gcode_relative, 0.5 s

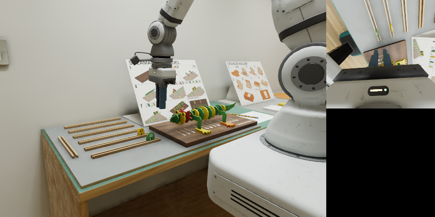R 449 92 135, 0 -1 -100, 97 -24 1, 14. Base. Camera -96 521 293, 76 -61 -24, -62 -78 2

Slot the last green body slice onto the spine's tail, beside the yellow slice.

G91 G1 X-1.3 Y48.5 Z-47.0 A0.1 B0.1 C11.4 S14.1
